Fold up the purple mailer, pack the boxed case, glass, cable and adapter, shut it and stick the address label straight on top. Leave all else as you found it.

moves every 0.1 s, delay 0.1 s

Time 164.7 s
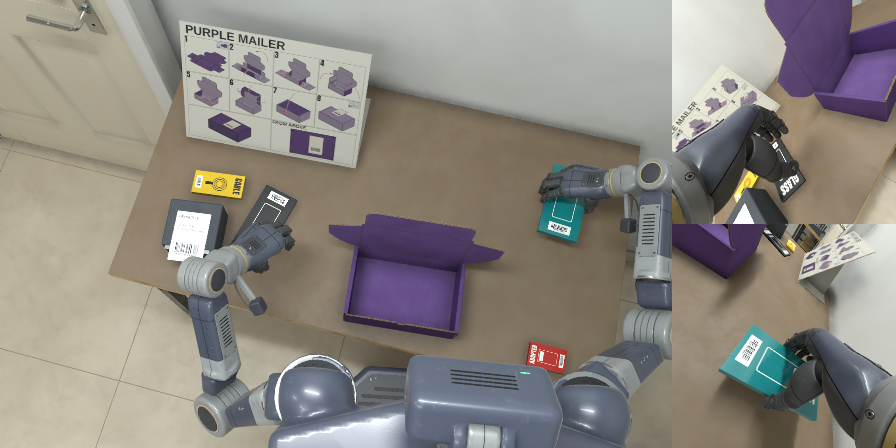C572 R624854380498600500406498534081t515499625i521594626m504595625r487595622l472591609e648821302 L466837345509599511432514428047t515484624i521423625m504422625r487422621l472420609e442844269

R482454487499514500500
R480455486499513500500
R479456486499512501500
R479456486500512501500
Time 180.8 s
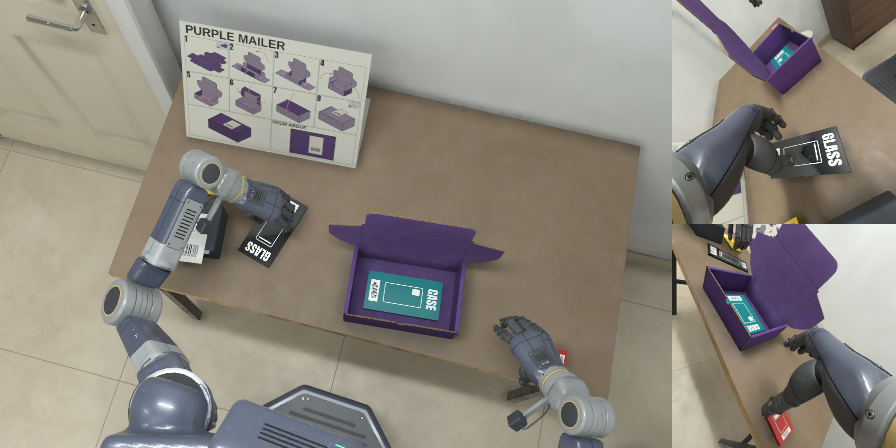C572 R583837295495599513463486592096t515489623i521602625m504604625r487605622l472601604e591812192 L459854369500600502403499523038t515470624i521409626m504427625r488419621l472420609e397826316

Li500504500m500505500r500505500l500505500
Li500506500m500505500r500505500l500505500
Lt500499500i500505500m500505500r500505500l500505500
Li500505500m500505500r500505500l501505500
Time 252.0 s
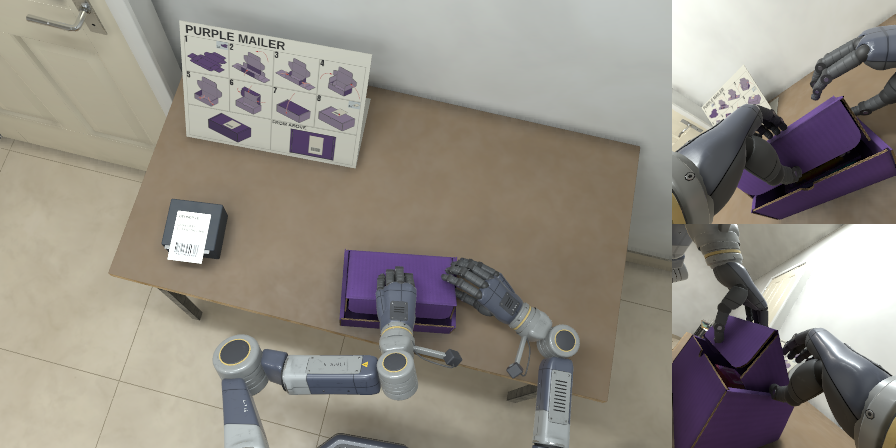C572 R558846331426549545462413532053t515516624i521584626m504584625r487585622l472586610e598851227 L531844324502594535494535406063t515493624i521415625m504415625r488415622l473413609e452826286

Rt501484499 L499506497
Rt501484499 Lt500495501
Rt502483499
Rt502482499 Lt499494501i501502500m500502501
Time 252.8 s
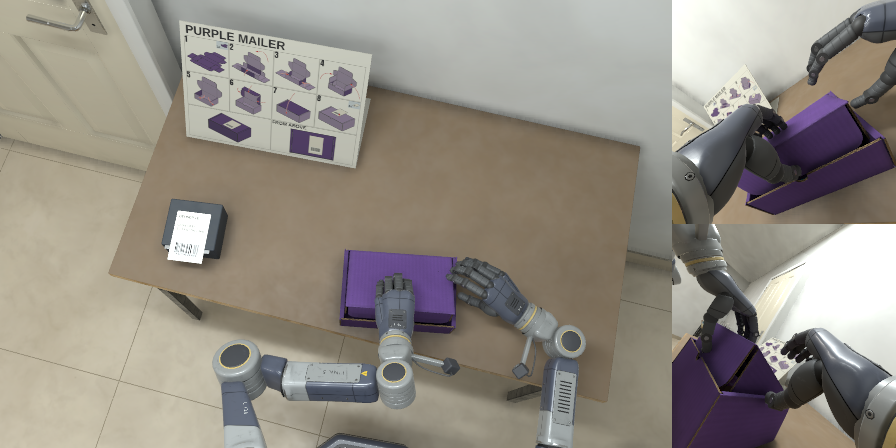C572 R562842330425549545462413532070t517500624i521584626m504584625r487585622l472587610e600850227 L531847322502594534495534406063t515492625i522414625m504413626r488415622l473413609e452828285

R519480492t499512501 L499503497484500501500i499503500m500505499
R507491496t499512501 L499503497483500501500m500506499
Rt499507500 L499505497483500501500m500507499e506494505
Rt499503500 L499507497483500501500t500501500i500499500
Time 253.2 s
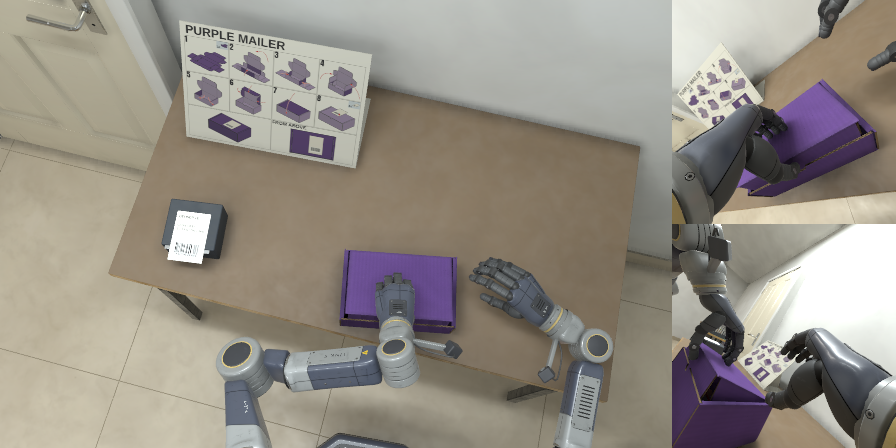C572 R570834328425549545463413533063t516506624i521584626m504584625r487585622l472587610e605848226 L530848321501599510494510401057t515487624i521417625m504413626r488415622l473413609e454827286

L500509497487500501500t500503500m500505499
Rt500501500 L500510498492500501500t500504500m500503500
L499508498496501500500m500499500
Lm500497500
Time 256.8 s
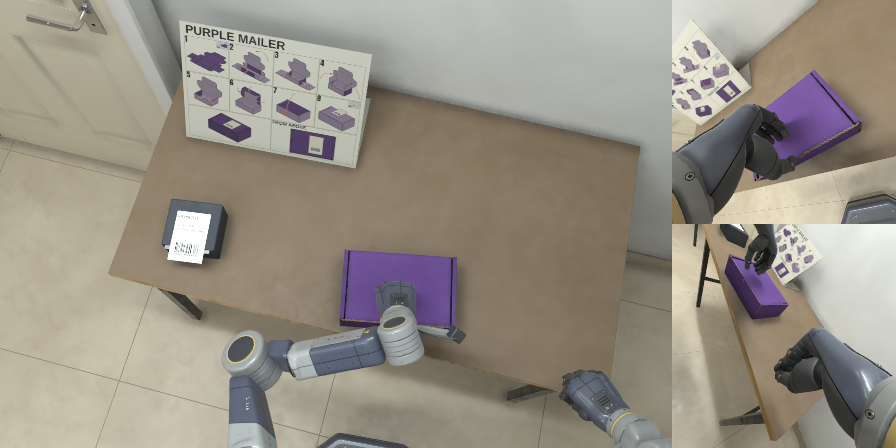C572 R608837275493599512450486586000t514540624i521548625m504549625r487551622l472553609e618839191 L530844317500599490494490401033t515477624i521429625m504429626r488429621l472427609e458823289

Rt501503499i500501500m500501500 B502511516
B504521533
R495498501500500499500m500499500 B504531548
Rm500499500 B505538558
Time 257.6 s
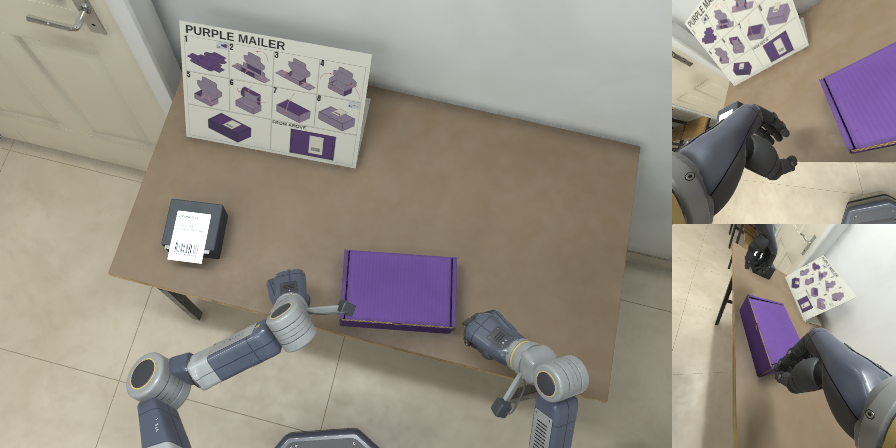C572 R560837303490599509430486570000t514539624i521548625m504549625r487551622l472553610e594839221 L473844323502599490520489403033t515477624i521429625m504429626r488429621l472427609e415823278

B503521533
B502510516
hold
hold
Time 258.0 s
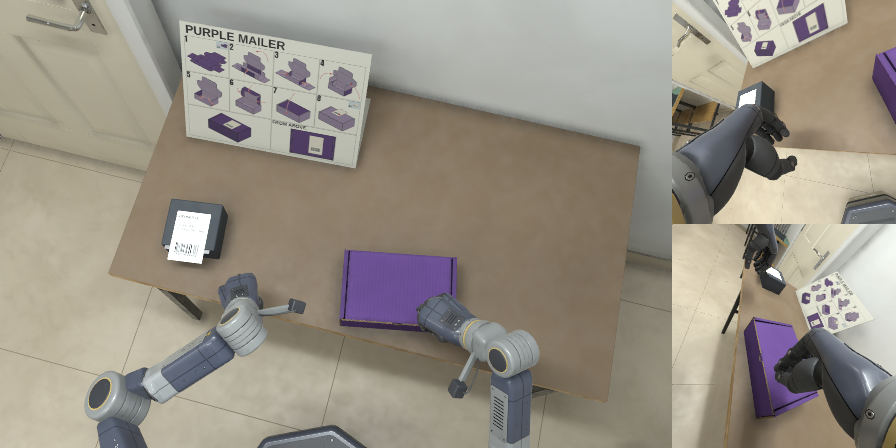C572 R543836308490599509424487564000t514539624i521548625m504549625r487551622l472553610e581839232 L455844321504599490528490404033t515477624i521429625m504429626r488429621l472427609e397823270

hold
hold
hold
hold
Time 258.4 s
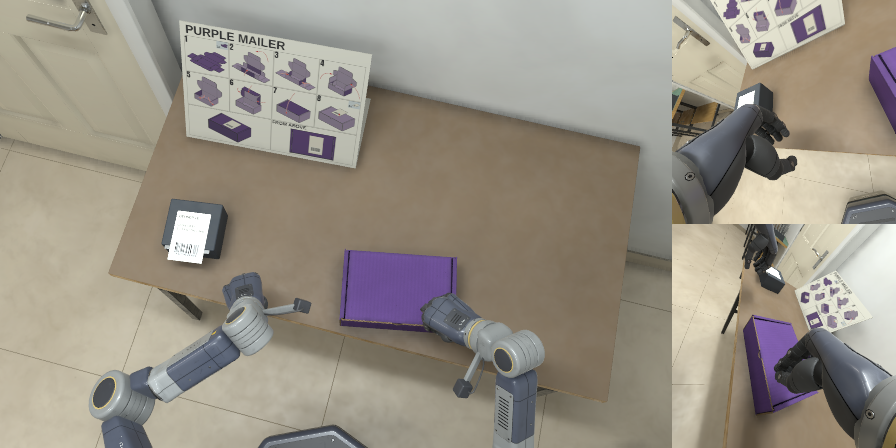C572 R544837308489599509424486564000t514539624i521548625m504549625r487551622l472553610e581839232 L457844321503599490528490404033t515477624i521429625m504429626r488429621l472427609e398823270

Ri501501500
Rt501503498
hold
hold
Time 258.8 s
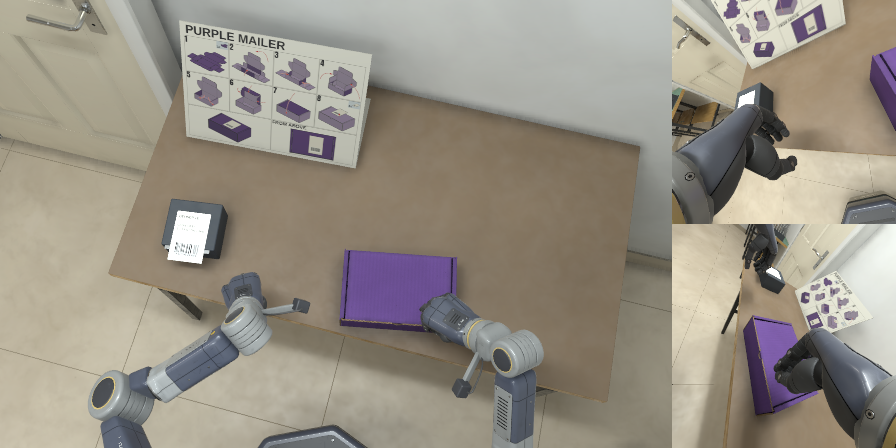C572 R544837308489599509424486564000t514539624i522548625m504549625r487551622l472553610e581839232 L457844321503599490528490404033t515477624i521429625m504429626r488429621l472427609e398823270

Ri500502500 L493504503506500501500
Ri500502500 L485509509513501502500
L481510511517501502500
L481510509518501503500
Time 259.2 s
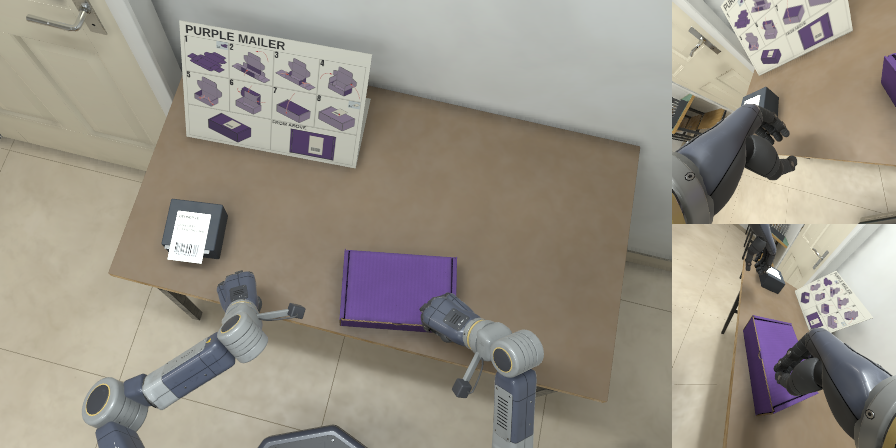C572 R544837308489599509424486564000t514539623i521548625m504549625r487551622l472553610e581839232 L452847325501600503527503404033t515477624i521429625m504429626r488429621l472427609e395826267

L482508508518501504500
L482507507518500504500e482510477
L481506506518500504500
L480506505517500504500
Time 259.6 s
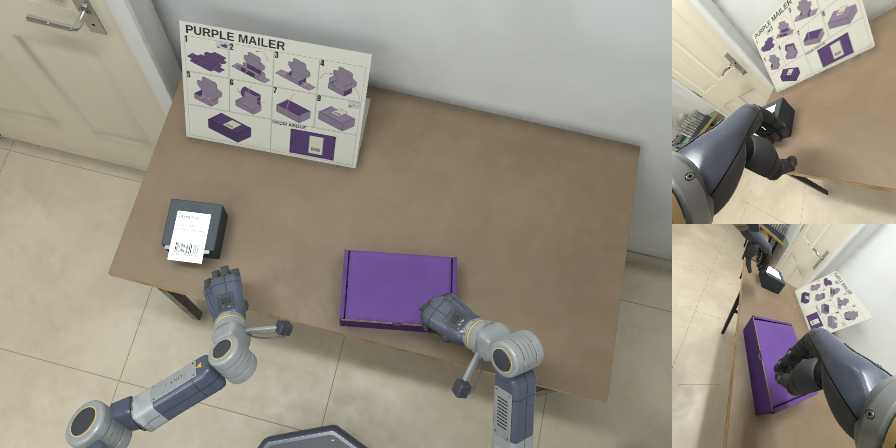C572 R544837308489599509424486564000t514539623i521548625m504549625r487551622l472553610e581839232 L444850330494595530525531408033t515477624i521429625m504429626r488429621l472427609e386831257

L480506505517500504500
L480506506518500504500
L479507507518500505500e488505476
L478507507517500505500e489503478
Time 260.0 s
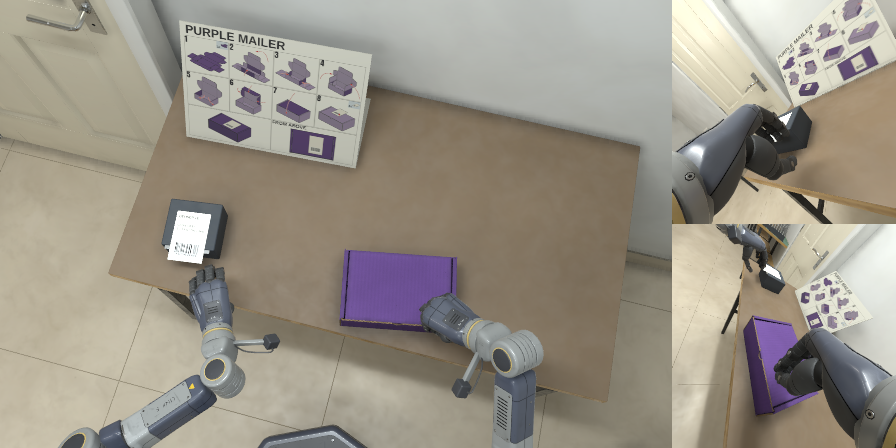C572 R544837308489599509424486564000t514539623i521548625m504549625r487551622l472553610e581839232 L435852333488583554522556420033t515477624i521429625m504429626r488429621l472427609e380836244

L477507506517500505500e491503478
L477507506518500505500e492502481
L478506505518501505500
L478505504517502504500
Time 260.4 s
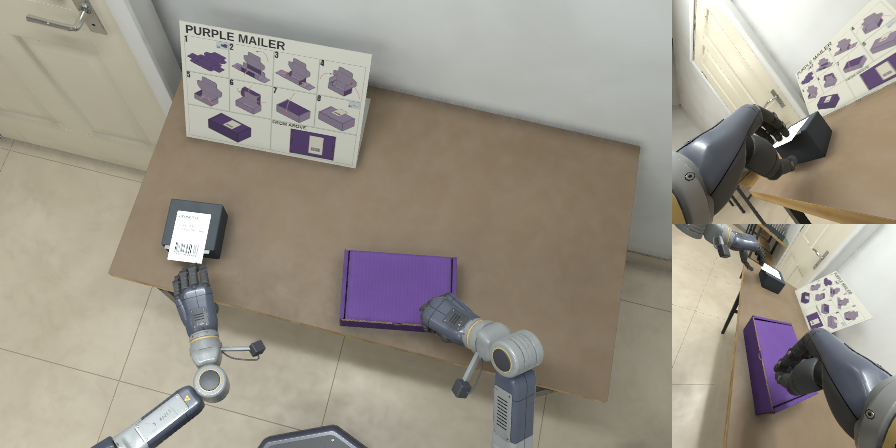C572 R544837308489599509424486564000t514539623i521548625m504549625r487551622l472553610e581839232 L425855337482564574516576438033t515477624i521429625m504429626r488429621l472427609e376837235

L485504502512502503500
L494501500
hold
hold
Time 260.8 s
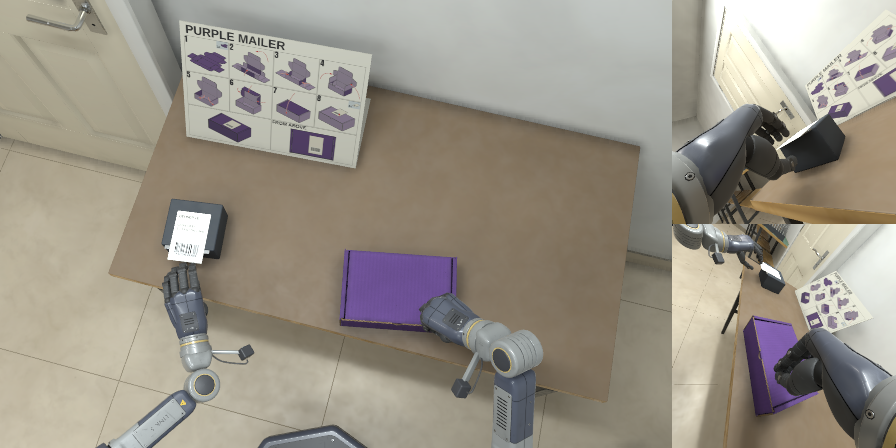C572 R544837308489599509424486564000t514539623i521548625m504549625r487551622l472553610e581839232 L420856338482553583512585448033t515477624i521429625m504429626r488429621l472427609e374837231

L498498510t500499500m500503499r500501500l500502500
L495498520t500497500m500502499r500503500l500503500
L495498519t501488498i500505499m500504499
L497498513t500498500i500501500m500501500
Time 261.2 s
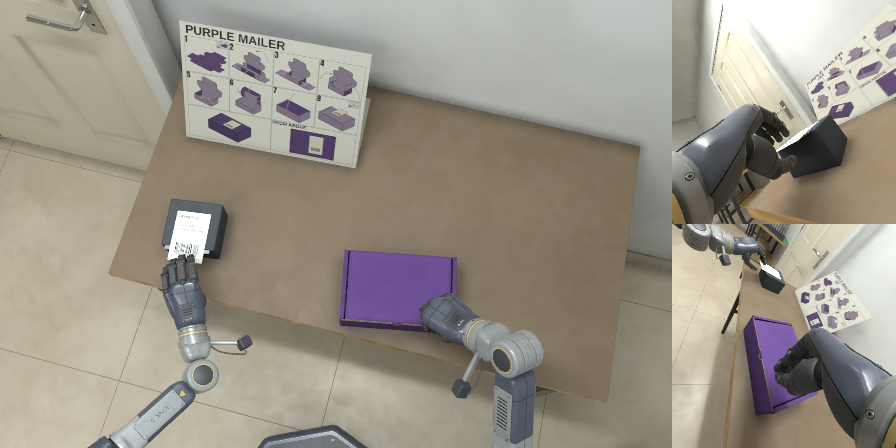C572 R544837308489599509424486564000t514539623i521548625m504549625r487551622l472553610e581839232 L418856344481553583512585448030t515475624i521430625m504431625r488431621l472429609e375837233

L498499510t501490497i500505499m500503499
L497499509t500505501i500500501m500500501
L498499505t500498500i500501500m500501500
L499499501t499506502i500499501m500499501
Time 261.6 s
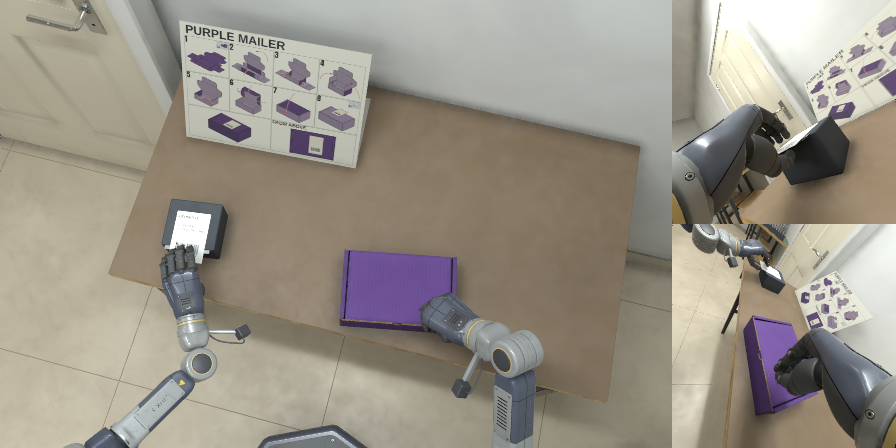C572 R544837308489599509424486564000t514539623i521548625m504549625r487551622l472553610e581839232 L417856349482553583512585448022t516470623i521433625m504433625r488432621l472429609e376836237

hold
hold
Lt500496500i500504500m500504500r500503500l500504500
Li500505500m500505500r500504500l500505500
Lt500495500i500505500m500505500l500505500
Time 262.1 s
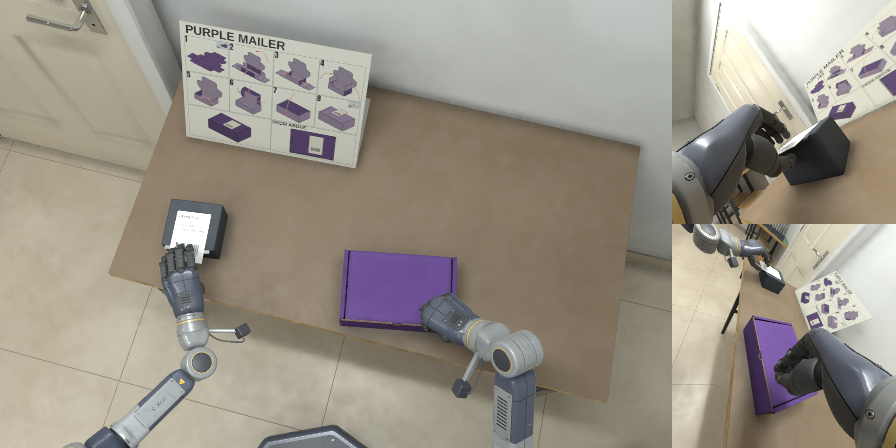C572 R544837308489599509424486564000t514539623i521548625m504549625r487551622l472553610e581839232 L417856349481553583512585448022t515471624i521434625m504434626r488433621l472431609e376836237

Lt500496500i500505500m500505500r500504500l500505500
Rt500504499 Lt500496500i500505500m500505500r500504500l500505500
Lt500496500i500505500m500506500r500504500l500505500
Lt500496500i500506500m500506500r500504500l500505500
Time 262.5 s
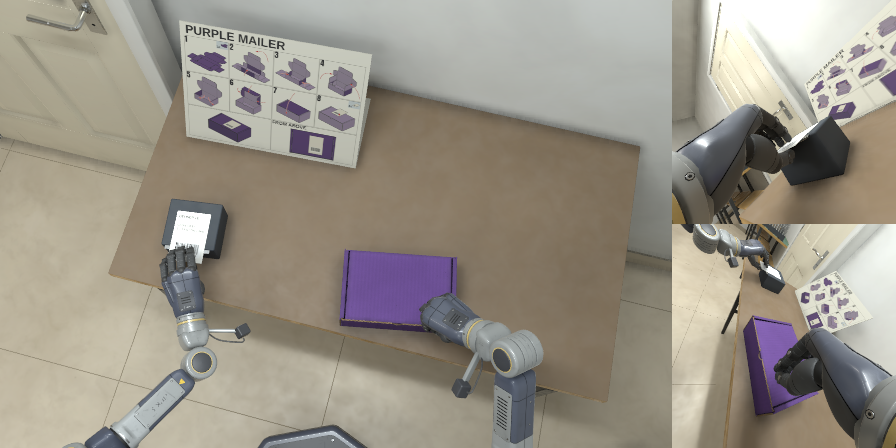C572 R544837308489599509424486564000t514539623i521548625m504549625r487551622l472553610e581839232 L417856349481553583512585448011t515466624i521441626m504441626r488438621l472438609e376836237

Lt500496500i500506500m500506500r500504500l500505500
Lt500496500i500506500m500506500r500504500l500505500
Lt500500499i500503499m500501499r500505500l500507500
Lt501493497i500504498m500502498r500509500l501506500
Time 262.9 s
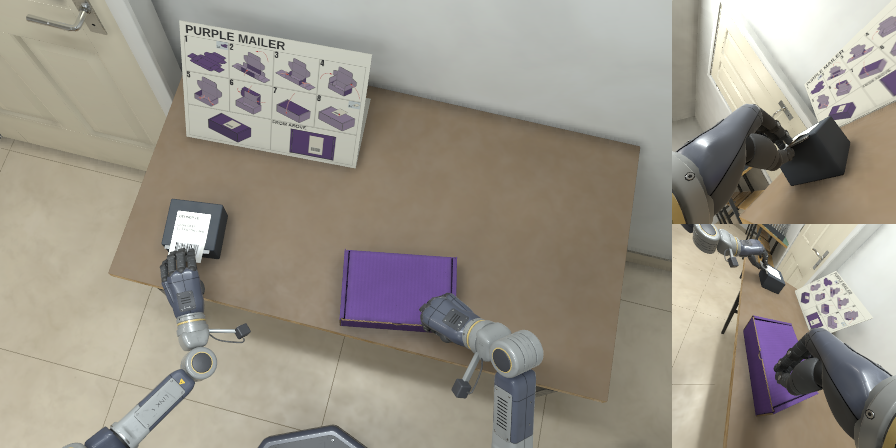C572 R544836308489599509424486564000t514539624i521548625m504549625r487551622l472553610e581839232 L417855349481553583512585448003t515464625i521446626m504446627r488443621l472444609e376836237

Lt501486495i500507497m500504497
Lt501483494i499509496m500505497
hold
L499501499500500499500t501486495m501506497r501505498
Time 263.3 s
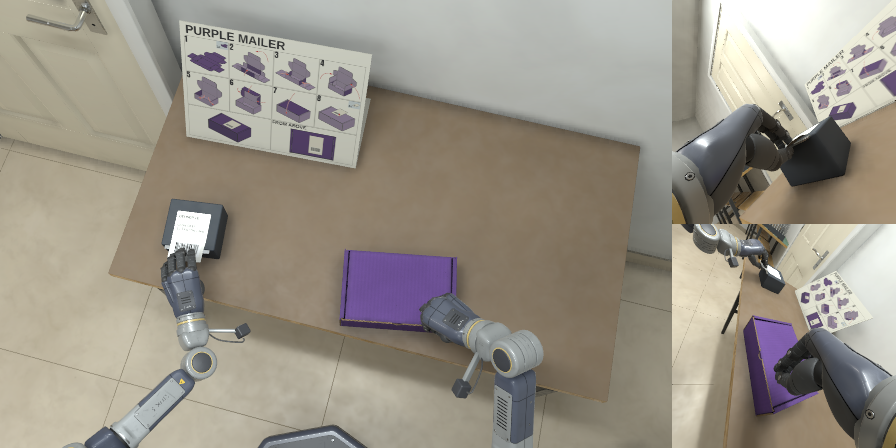C572 R544837308489599509424486564000t514539624i521548625m504549625r487551622l472553610e581839232 L417855349481553583511585449000t515460623i521447625m504446625r487448622l473449609e376836237

Lm501506498
hold
L500499500m500505498
L500488502
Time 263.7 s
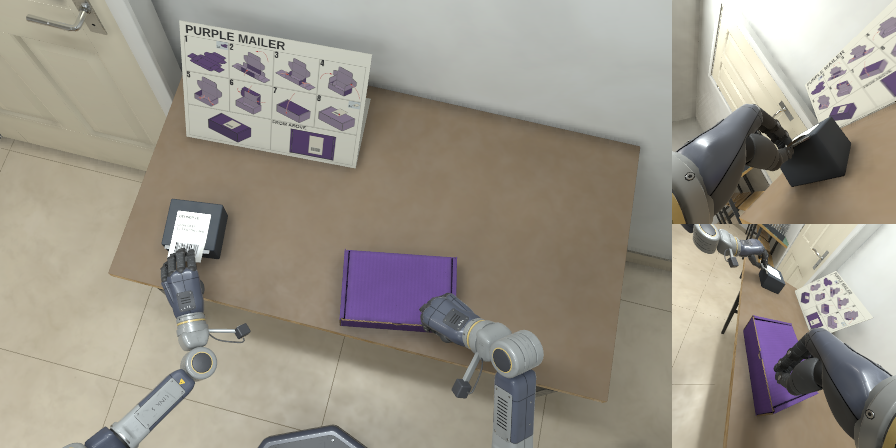C572 R544837308489599509424486564000t514539624i521548625m504549625r487551622l472553610e581839232 L417855349481552583512585449000t515461624i520448625m504446625r487448622l473449609e376836237

Rt501504499 L500475504e495491506
L500469505e494489509
L501467505t502492497i500506498m500501500e495489509
L501467505t501494498i500505498r500499500e496489509
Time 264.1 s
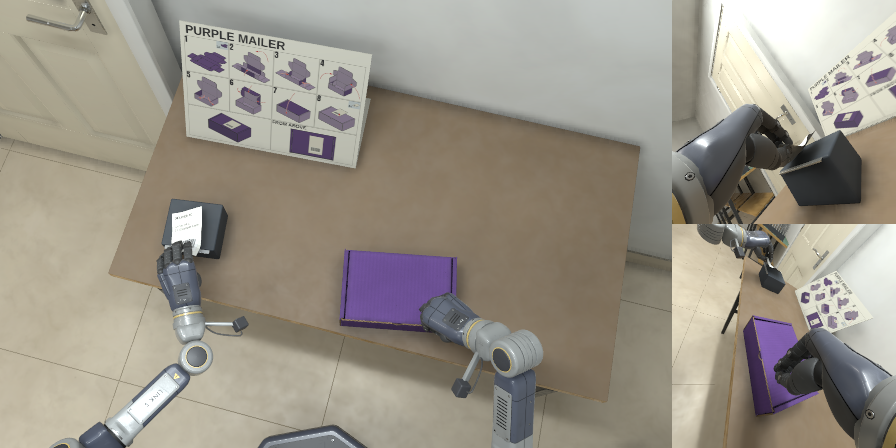C572 R544837308489599509424486564000t514539624i521548625m504549625r487551622l472553610e581839232 L417845351482553583512585448000t515458623i520448625m504449624r488452621l473449609e374833239

L500468505e496489510
L500468505m500501499e496488510
L504470502501500501500t501494498e498489511
L520479489504498504500e508500512
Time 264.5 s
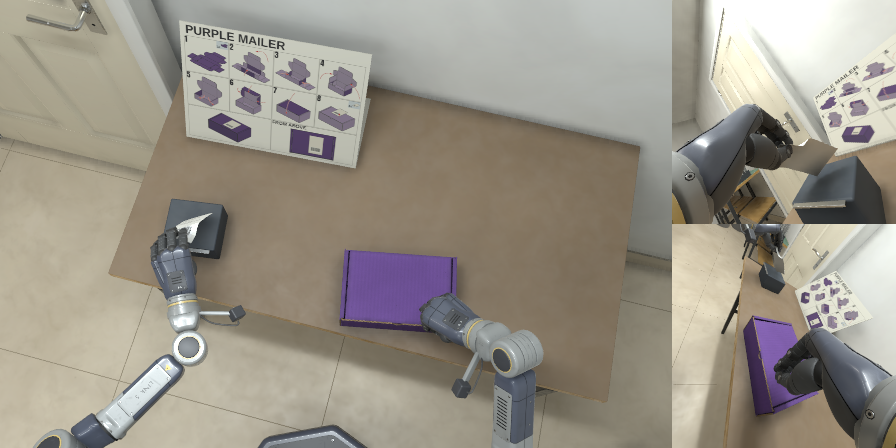C572 R544836308489599509424486564000t514539624i521548625m504549625r487551622l472553610e581839232 L418830354482553583512585449000t515458623i521448625m504448624r488451621l473449609e372828244

L538489475507495507500e520512514
L546492471506493508500t501493497i500506498e529515520
L544492475503493507500t502491497i500507498e532512523
L527495485501496504500t502489496i499508497m501502499
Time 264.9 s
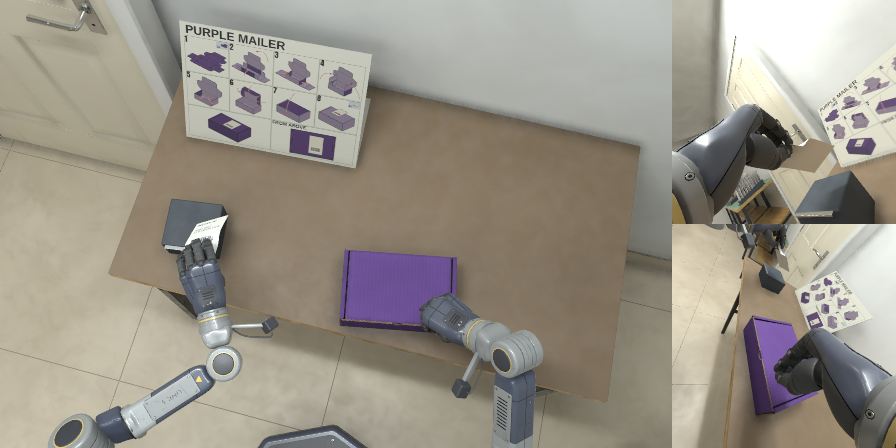C572 R544837308489599509424486564000t514539624i521548625m504549625r487551622l472553610e581839232 L434825345471544585507589455000t515458623i521448625m504448624r488451621l473449609e379831250

L508498494t501492497i499506497
Lt501494498i499505498m500501500
hold
hold
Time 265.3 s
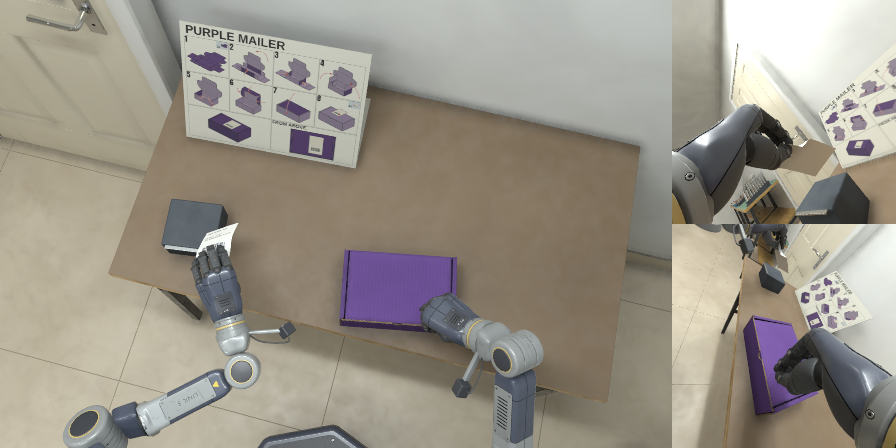C572 R544837308489599509424486564000t514539624i521548625m504549625r487551622l472553610e581839232 L438824342468543584506590456000t515458623i521448625m504448625r488451621l473449609e385832254

Li500506498m500502499l500501500
L500500500
hold
L500499500
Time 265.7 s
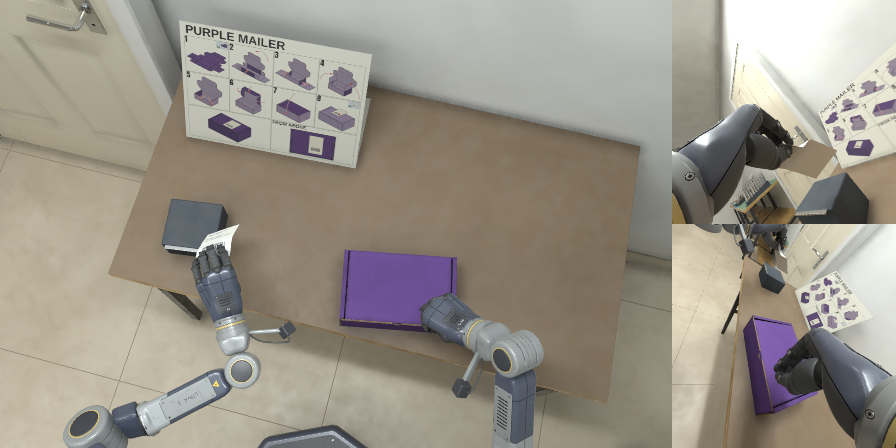C572 R544837308489599509424486564000t514539624i521548625m504549625r487551622l472553610e581839232 L438824343468543584506590456000t515458623i521449625m504448624r488451621l473450609e385832254

hold
hold
hold
B499496497
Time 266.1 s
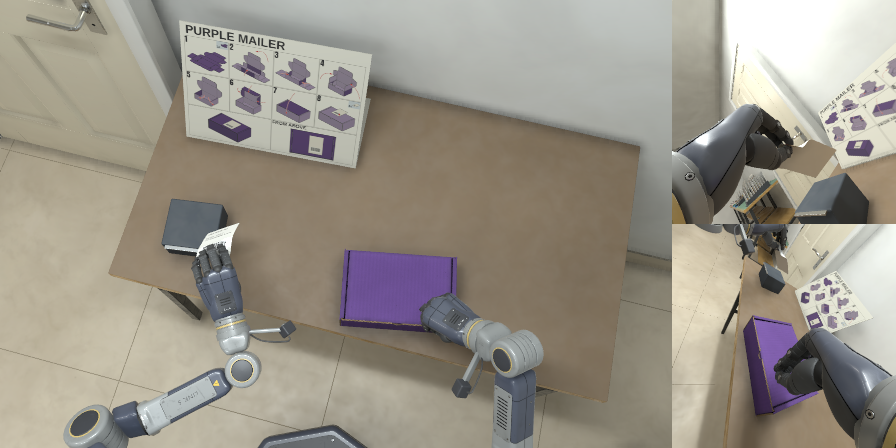C572 R544837308489599509424486564000t514539624i521548625m504549625r487551622l472553610e581839232 L439824343468543584506590456000t515458623i522449625m504448624r488451621l473450609e385832254

Ri500501500 B497486489
B493472477
B490460466
Lt502493498i499506498l500501500 B487451459
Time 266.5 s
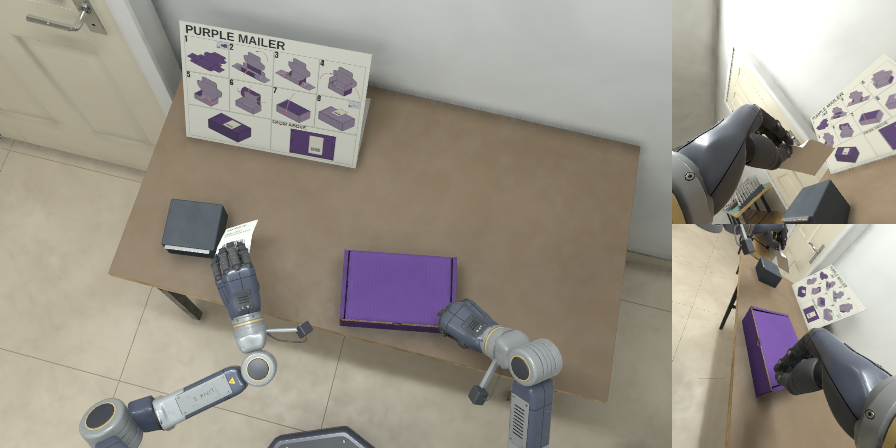C572 R557836305491599509427487567000t514539624i521548625m504549625r487551622l472553610e589839228 L453824344472544586504590456000t515458623i522449625m504448624r488451621l473450609e393832257

B486447456
B486447456
B487453460
B490462468
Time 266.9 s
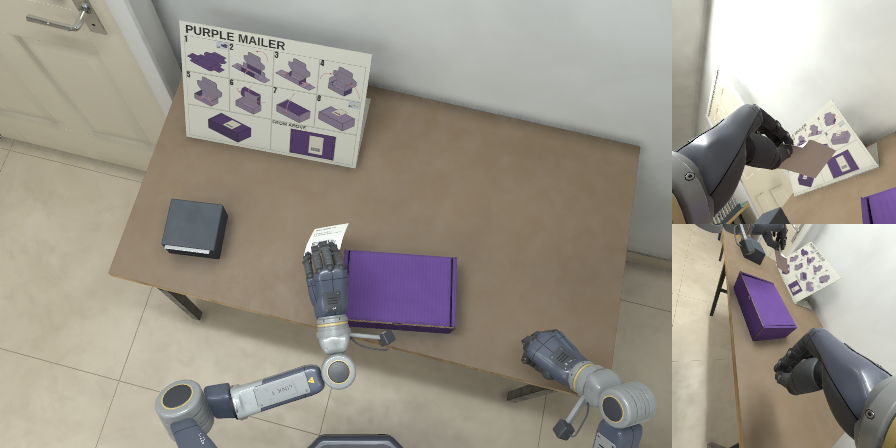C572 R596837290491599511437486577000t514539624i521548625m504549625r487551622l472553610e615839211 L499824344484543589497590456000t515458623i521449625m504448624r488451621l473451609e425832266

Ri500502500 B493474478
B497488489
hold
hold
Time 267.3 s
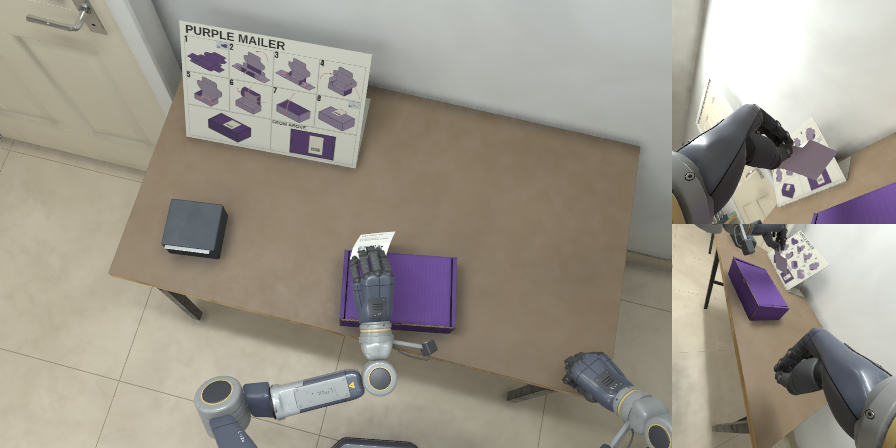C572 R610837283491599511442486580000t514539624i521548625m504549625r487551622l472553610e628839200 L516824341488543589495590456000t515458623i521449625m504448624r488451621l473451609e442832268

hold
hold
hold
L500499498
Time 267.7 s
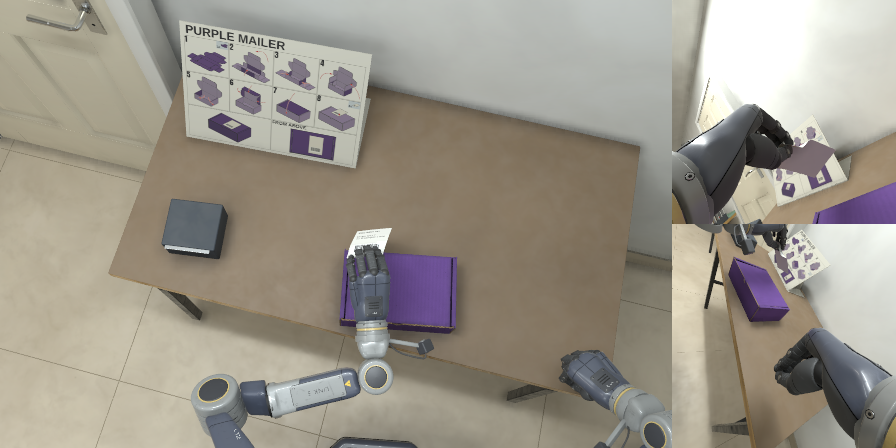C572 R609837283492599511442486580000t514539624i521548625m504549625r487551622l472553610e627839200 L515824342489543589495590456000t515458623i521449625m504448624r488451621l473451609e442832269

hold
hold
Ri501502500
R499499500 L501499498
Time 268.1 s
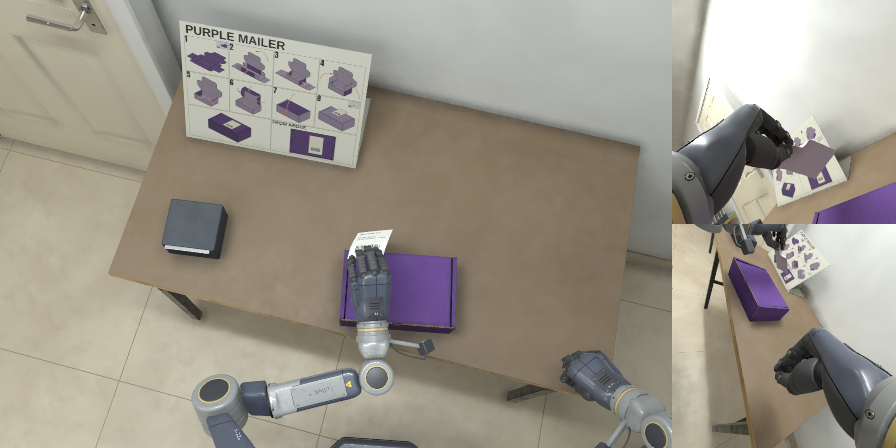C572 R609837283492599511442486580000t514539624i521548625m504549625r487551622l472553610e628839200 L515824342489543589495590456000t515458623i521449625m504448624r488451621l473451609e442832269

R489499512499495499500 L513500486501497503500t503493497i499507497m500501500
R475500527498489499500 L529502472501494506500
R469500535497486499500 L539500468498492507500e552506513
R468500536498485499500 L541496470495491507500e560499515
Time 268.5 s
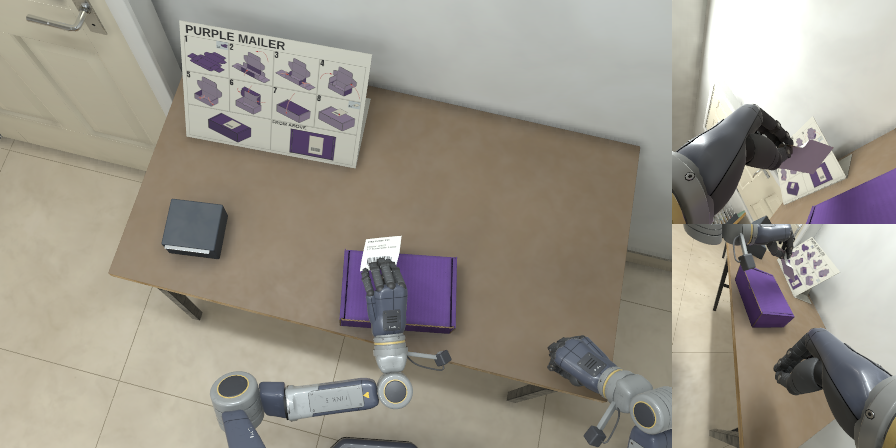C572 R602837291492599508433489573000t514539624i522548625m504549625r487551622l472553609e631836207 L524824334481543588493589456000t515459623i521449625m504449625r488451621l473451609e450834271

R467499535498485499500 L528495479496493505500i499506498
R467499535498486498500 L510497491
R466498535498486498500
R466498535498486499500e495479549
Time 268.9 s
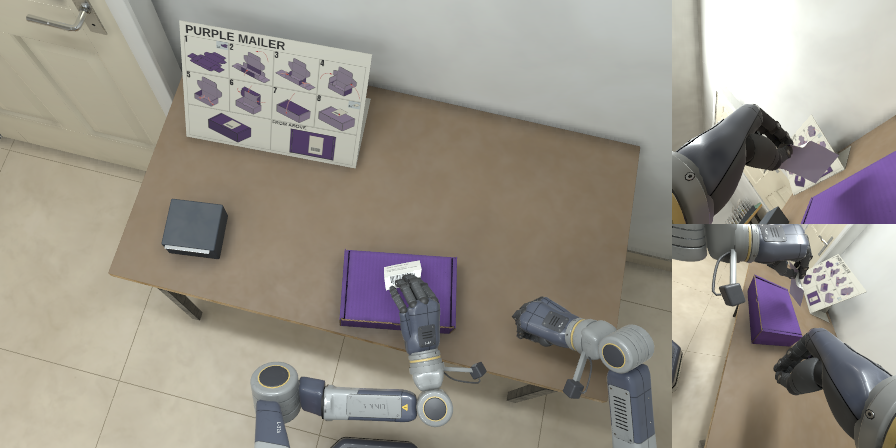C572 R588837307493600501418494556000t514539624i522548625m504549625r487551622l472553609e635828229 L534823327471545584491587451000t515459623i521449625m504449625r488451621l473451609e468834275

R468499535498486499500e490478548 Lt504492498i500506497
R469500535498486499500e483478549
R468500535498486499500e477478548
R467499535498486499500
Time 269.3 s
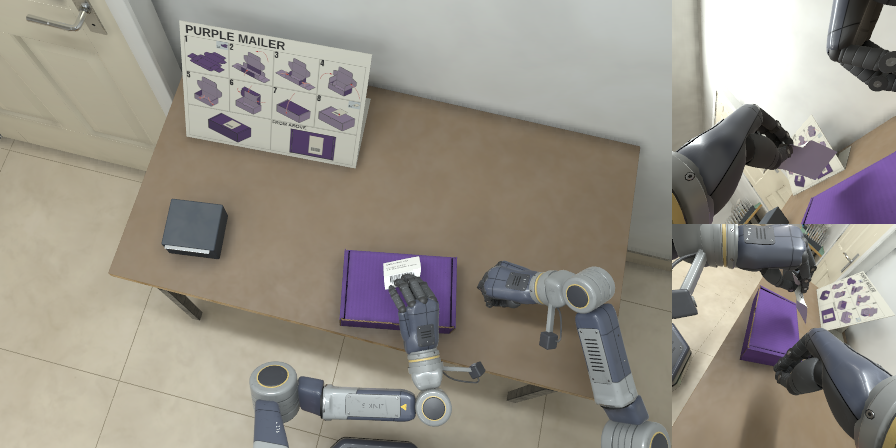C572 R574837323495600495407497537000t514539624i522548625m504549625r487551622l472553609e630818251 L533823327471545585491587451000t515458623i521449625m504448625r488451621l473451609e468834275

R467499535499485498500
R468499534499486498500i500502500 Li499508497m501502499
R479499522499491499500
R492499507
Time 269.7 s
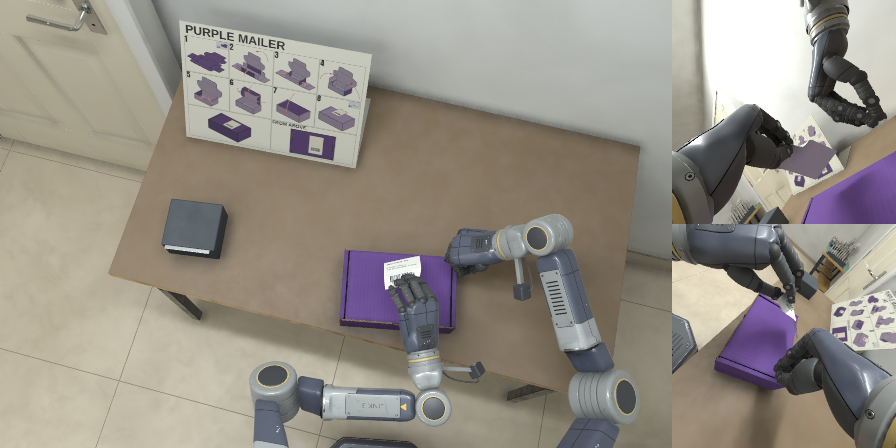C572 R560837338499600491401500516000t514539624i522548625m504549625r487551622l472553610e615807272 L533823328471545584491587451000t515458623i521449625m504448625r488451621l473451609e468834275

hold
hold
hold
hold
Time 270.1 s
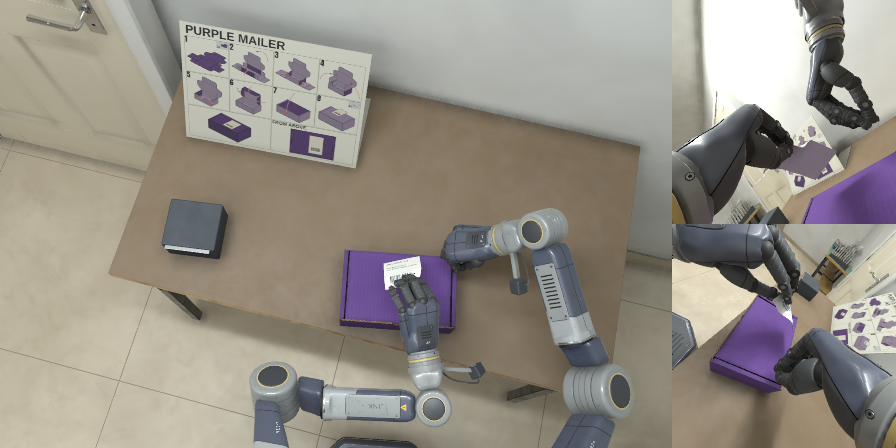C572 R559836339499600491401500515000t514539624i521548625m504549625r487551622l472553610e612806274 L533823327471545585491587451000t515458623i521449625m505448625r488451621l473451609e468834275

hold
L498500499
Rt500503499
hold
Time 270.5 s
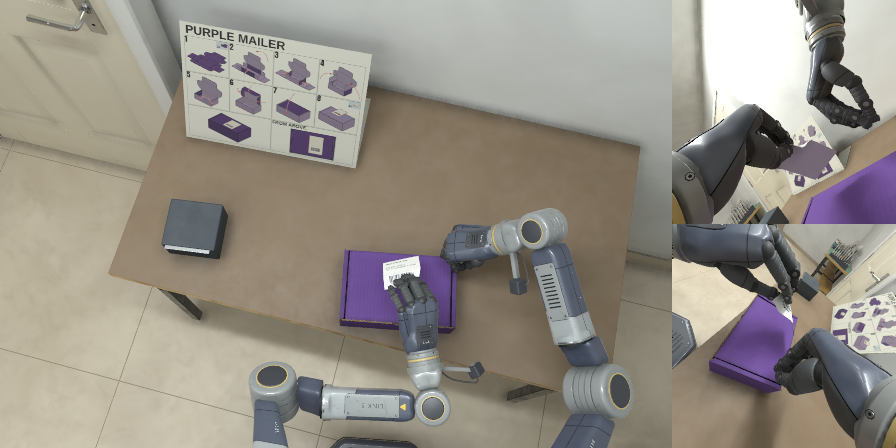C572 R559837339499600491401500515000t514539624i521548625m504549625r487551622l472553610e612806274 L533823327471545585491587451000t515458623i521449625m505448625r488451621l473451609e467834275

hold
L499509502500507505500
L499518505499513510500
L497521505499514511500t503491497
L498520504499513510500t503490496i499509496
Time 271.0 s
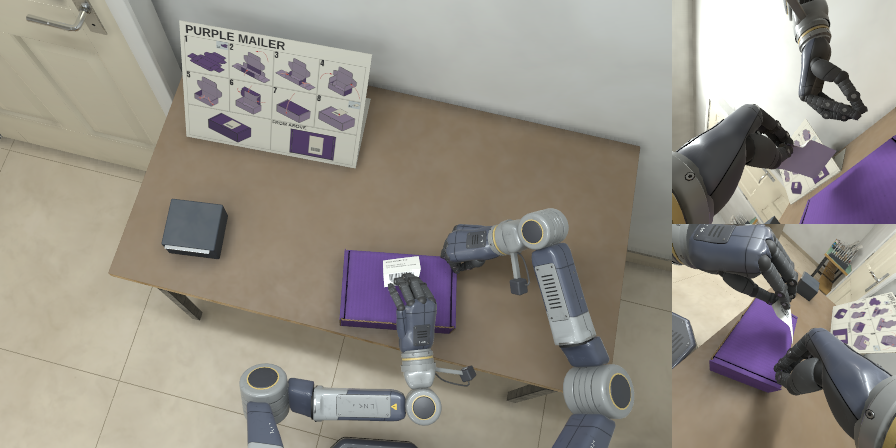C572 R559837339499600491401500515000t514539624i521548625m504549625r487551622l472553610e612806274 L533827329476544587480585452000t515458623i521449625m505448625r488451621l473451609e461834274

L499512502499509506500t503488496i499510496m500503499
Lt503492498i499508497m500502500
L500500499
Rt501504499
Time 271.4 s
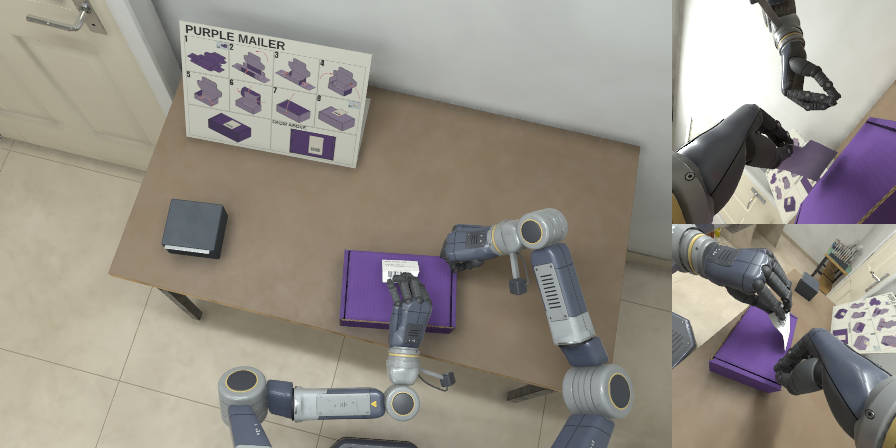C572 R559837339499600491401500515000t514539624i521548625m504549625r487551622l472553609e612806274 L533833330484543589465582454000t515458624i521449625m504449625r488451621l473451609e453833272

R498500499 L499501499t503492497
R489503500 L499506498
R479506502 L499511496
R475507502 L498512492e500503498
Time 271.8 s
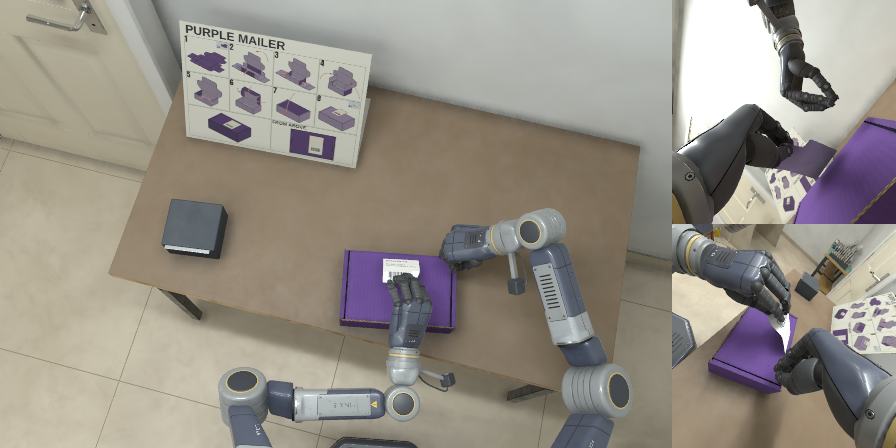C572 R557837339499600491401500515000t514539624i521548625m504549625r487551622l472553610e611806274 L533834330484543589465582454000t515458624i521449625m504449626r488451621l473451609e453834272

R475507502 L498512489
R475507502e486499507 L499512489
R475507502e486498507 L499514490
R475507502 L499515492
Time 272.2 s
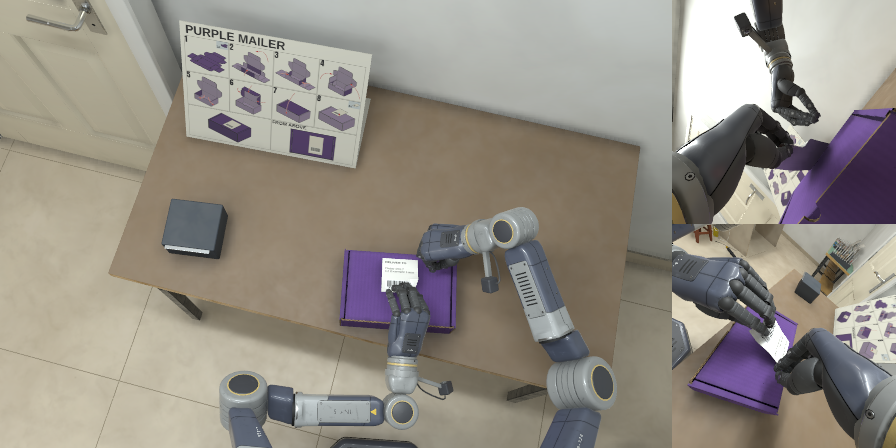C572 R546841340499600491401500515000t514539624i521548625m504549625r487551622l472553610e605807277 L533840326484543589466582454000t515458624i521449625m504449626r488451621l473451609e453836270

R477507502 L499513494
R486503501 L500508496
hold
R500499499
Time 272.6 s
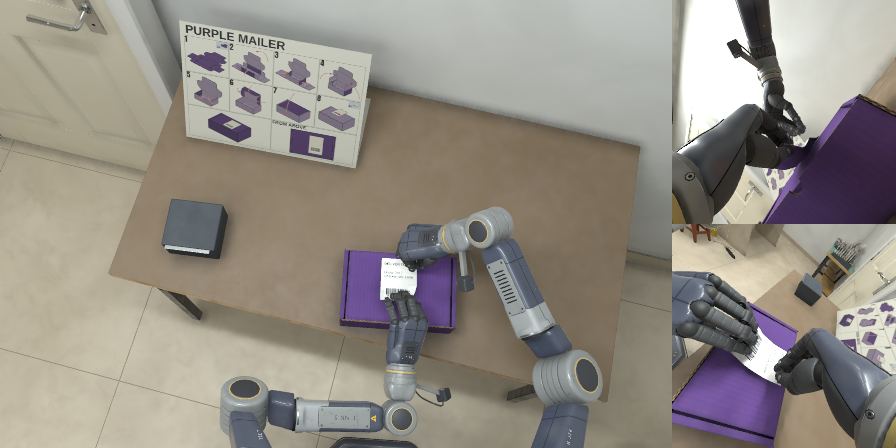C572 R537844342499600491401500515000t514539624i521548625m504549625r487551622l472553610e599807279 L532846324484543589466582454000t515458624i521449625m504449626r488451621l473451609e453838268

L500499499
hold
hold
hold
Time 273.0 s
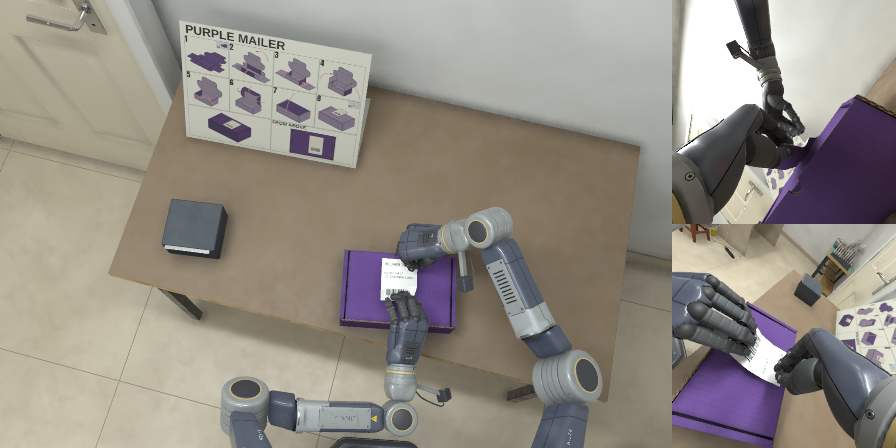C572 R537844342499600491401500515000t514539624i521548625m504549625r487551622l472553609e599807279 L533846324484543589466582454000t515458624i521449625m504449626r488451621l473451609e453838268

L500499499
hold
hold
R492507496
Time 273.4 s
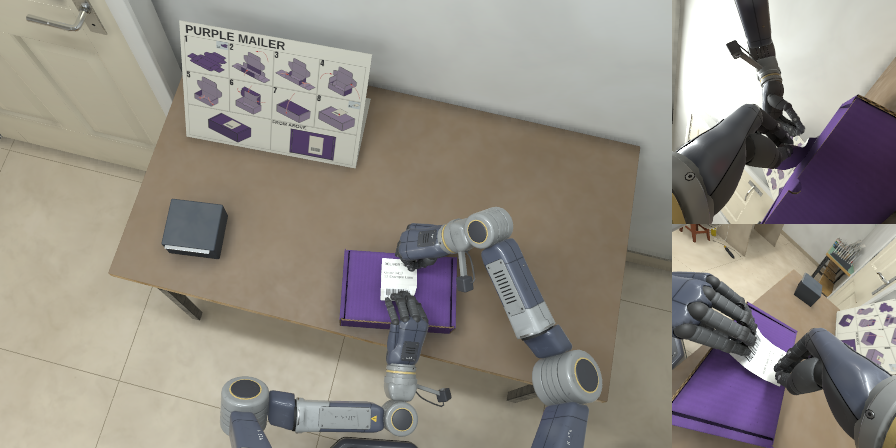C572 R537844342499600491401500515000t514539624i521548625m504549625r487551622l472553610e599807279 L533846324484543589466582454000t515458624i521449625m504449626r488451621l473451609e453838268

R485515495
R486516495
R491514496
R496511498
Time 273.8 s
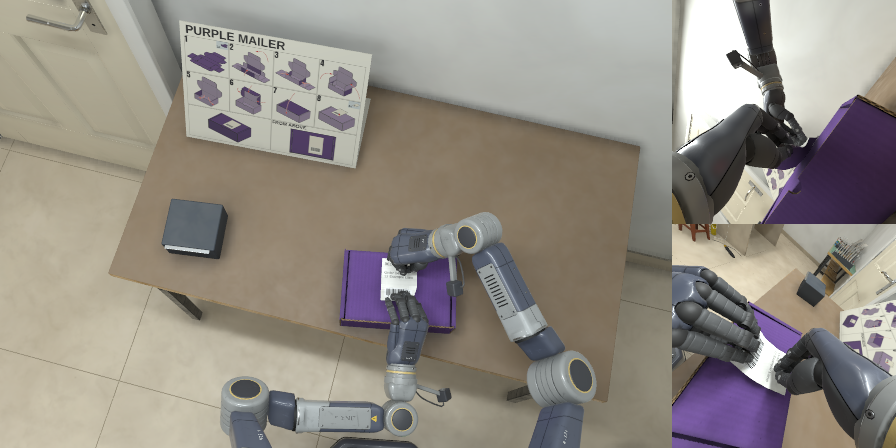C572 R533849340499600491401500515000t514539624i521548625m504549625r487551622l472553610e597810279 L533846324484543589466582454000t515458624i521449625m504449626r488451621l473451609e453838268

R499509499
R500505499
Rt501508497i500499499
Rt503519493i499494497m500497499 Lt504490496m500502498
